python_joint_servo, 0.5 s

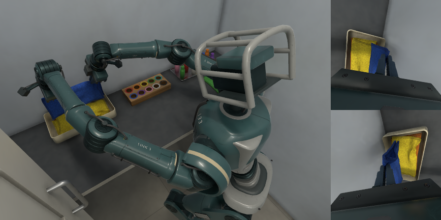R joints 116 -11 -101 40 -86 79 -15, 635 66 194, 54 1 -84, -77 41 -49, 4. L joints 115 19 -108 40 -80 71 87, 720 237 194, 54 2 -84, 77 -40 49, 6. Torso joints 246. Base. Camera -11 507 781, 35 -57 -75, -86 -51 -2
right.servo_j([2.028, -0.188, -1.764, 0.699, -1.506, 1.371, -0.255])
right.gripper.move(0.004)
left.servo_j([2.004, 0.334, -1.888, 0.698, -1.393, 1.244, 1.517])
left.gripper.move(0.006)
torso.move(0.246)
base.move(0.000, 0.000, 0.000)

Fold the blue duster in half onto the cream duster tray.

right.servo_j([2.028, -0.187, -1.764, 0.701, -1.506, 1.371, -0.256])
right.gripper.move(0.001)
left.servo_j([2.004, 0.333, -1.889, 0.697, -1.393, 1.244, 1.518])
left.gripper.move(0.007)
base.move(0.010, -0.004, 0.019)
